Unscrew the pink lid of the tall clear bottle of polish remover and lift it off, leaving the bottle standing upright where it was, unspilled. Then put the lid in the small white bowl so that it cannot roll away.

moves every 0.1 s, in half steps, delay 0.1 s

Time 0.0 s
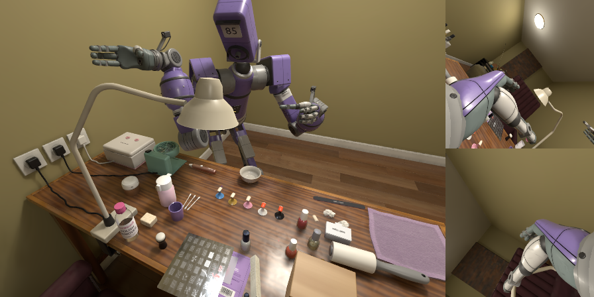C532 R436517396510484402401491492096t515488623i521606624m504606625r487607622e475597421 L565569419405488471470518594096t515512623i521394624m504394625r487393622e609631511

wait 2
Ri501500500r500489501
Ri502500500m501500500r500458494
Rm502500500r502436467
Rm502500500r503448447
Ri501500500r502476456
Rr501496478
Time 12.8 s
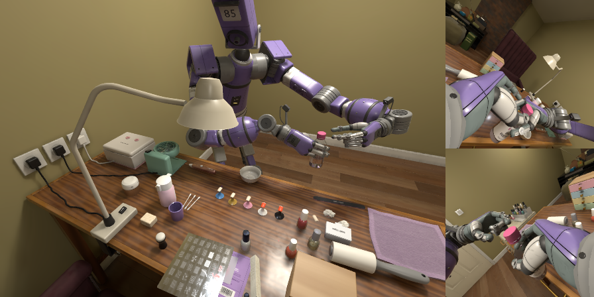C532 R595603409589544516517500401023t515527623i525562624m508568624r490543556e478608440 L599587406409521535535500594022t515479624i515428625m506457575r490460566e620583477

R497500499500500506500 L443514519e501554540
L453512517e503538533
L468506513
R500500500 L483504507
hold
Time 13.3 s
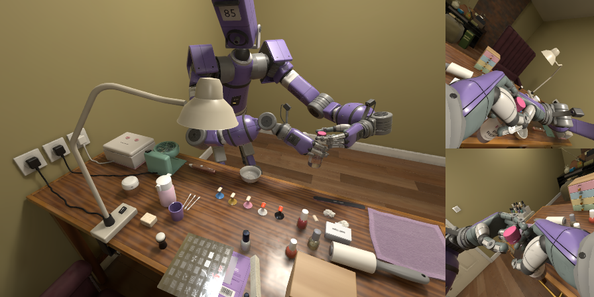C532 R595603409587546516517501401023t515527623i525562624m508568624r490543556e478606439 L589589409408521535535500594022t515479624i515428625m506457575r490460566e620592484

hold
hold
Lt500495500i500505500
L498502501
L496502501t500495500i500505500
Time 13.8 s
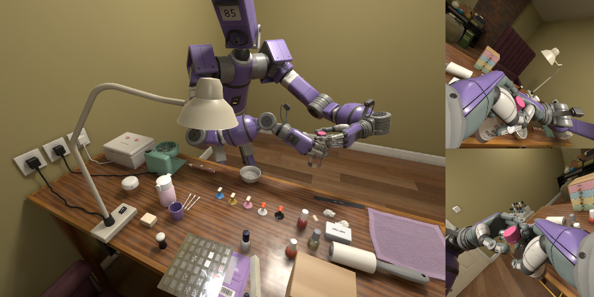C532 R595603409587546516517501401023t515527623i525562624m508568624r490543556e478607439 L589589409408521534535500594019t515477624i515430626m506457574r490460566e620592484

Lt500496500i500505500
L494500502t500496500i500505500
Rt506542479i496482493m497477489 L494502502t500496500i500505500r500499500
L494502502t499496500i500506500
L494502502t499496500i500506500
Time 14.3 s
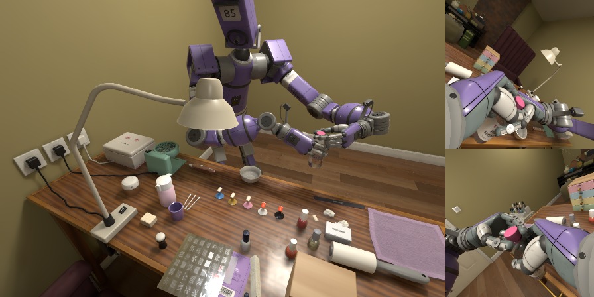C532 R594603409588546516517501401023t515527623i525561624m505568624r490543555e478607439 L588589409408521534535500594008t515470624i516438626m506457574r490460566e620593485

Lt500496500i500501500
L494502502500502500500t500496500
Lt500499500i501505499
Lt502482494i504524492m500500499r500500499
Ri496484494 Lt504466483i508540479m500500497r500500497
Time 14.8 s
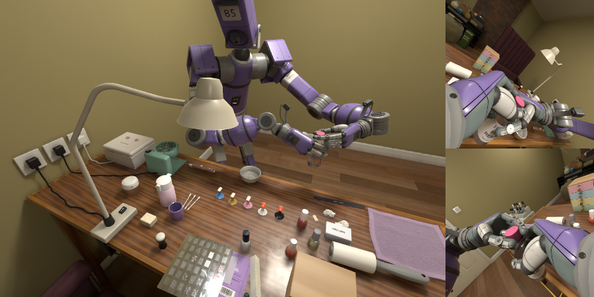C532 R594603409588546515517501401022t516527623i524560623m504568624r490543555e478607439 L588589409409521535535500594003t515466624i516440626m506456573r490460566e620593485

Lt507455472i511547467m500500497
Li510543469m500500497r500500497
L499500503501498502500i509541472m500500497r500500497
R500502496502508499500 L499500503501492502500t505458474i509540473m500500498
R500502496502518499500 L499500503500482500500i509541472m500500498r500500497
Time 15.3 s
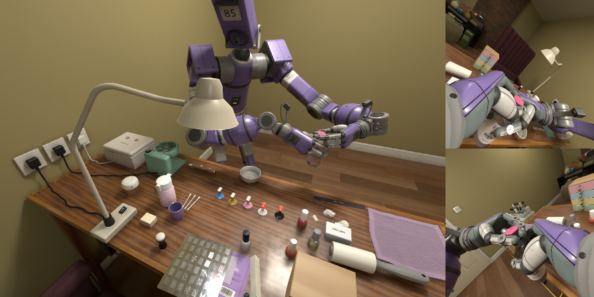C532 R595603409588546514515500401022t517527623i522561624m504567624r490543555e479607440 L587590409408521533534500594000t517461622i516444624m506454567r490460561e620594486

R502502499503526501500 L499500503500472500500t504461475m500500498r500500497
R501500497501534502500 L499500503500464500500
R499500498502538499500t503542479e542526535 L499500503500460500500i509540473r500499497
R499500498502538499500 L498500501500460500500
R499500496502538499500 L500498500500458500500
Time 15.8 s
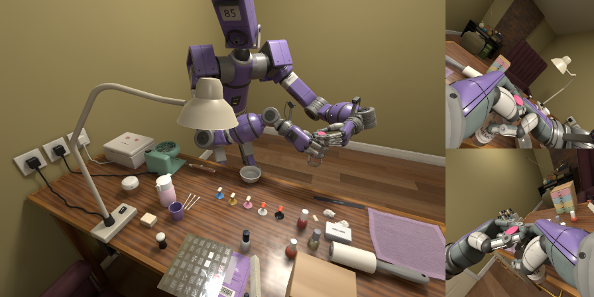C532 R595603408588546490489501401022t516527623i522561624m504567624r490544555e488613447 L586590409403522507507499600000t517461622i517447623m506451564r490459557e622601500

R500500496500540500500 L502498499499458503500i508538475r500499499
R501500497500540500500 L503500501499458503500
R502500499502540499500e553506530 L503500501501458502500i508537475m500502500r499498499
R502500499501538497500e549494515 L503500501500458500500
R501498497501538497500t502542479e543484500 L503500501500460500500
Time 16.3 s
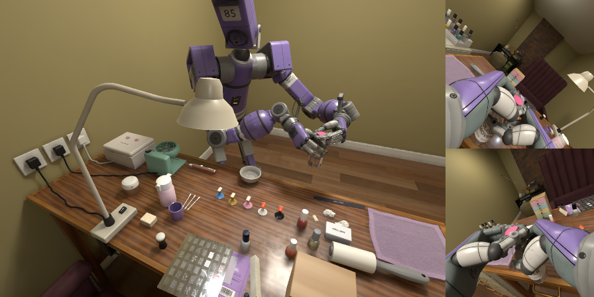C532 R595603407580546462457501410022t516527623i522561624m504567624r490544555e501615455 L586590407406522473472499596000t517462622i517448622m506453563r489457555e624605514

R499500498501538497500e543478494 L503500501498460501500
R499498498499534498500e540478493 L501498502499464503500
R499498498500522500500 L501498502499476503500t505460475i508535476m500502500e496508521
L501498502499490503500
hold
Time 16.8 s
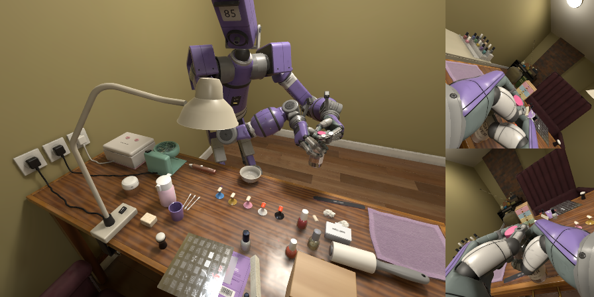C532 R594603406569546444437500422022t516527623i522561624m504567624r490544555e508611454 L587590406415522451450500587000t516462622i517449622m506453562r489456555e624606521

hold
L505500502t504468483i506527484
L510498504t501488496i502510496m500500501
L511498506t500501500i500499500
Rt501542479i499484494 L512498508i500499500
